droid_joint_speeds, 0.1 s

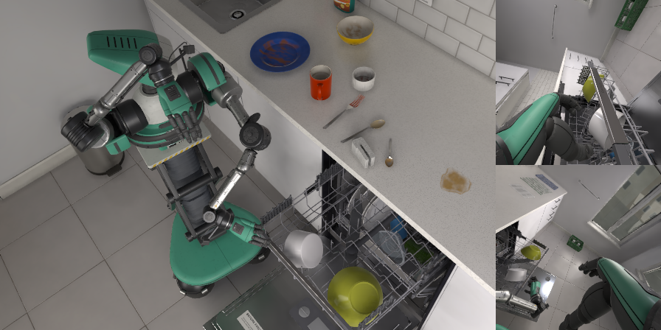R joints 137 16 -72 78 -85 112 -116, 364 3 1537, 0 0 -100, 100 0 0, 96, tips 15 -12 123, 21 106 124, 4 106 125, -13 107 122, -28 104 102. L joints 77 7 -118 80 31 -100 92, 493 96 931, 7 63 -77, -95 -19 -25, 67, tips 15 -6 125, 23 -88 125, 6 -88 125, -10 -40 66, -22 -39 60. Torso joints 399. Camera 1297 -197 2547, -56 21 -80, 50 86 -12

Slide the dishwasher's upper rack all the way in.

[-0.01, 0.01, 0.00, 0.02, 0.00, -0.01, 0.01, 0.00, 0.000, 0.000, 0.000, 0.000, 0.000, 0.000, 0.000, 0.000, 0.000, 0.000, 0.000, 0.000, 0.000, 0.000, 0.000, -0.61, -0.50, -0.05, -1.11, -0.23, 0.40, -0.17, 0.30, 0.000, 0.000, 0.000, 0.000, 0.000, 0.000, 0.000, 0.000, 0.000, 0.000, 0.000, 0.000, 0.000, 0.000, 0.000, 0.005]
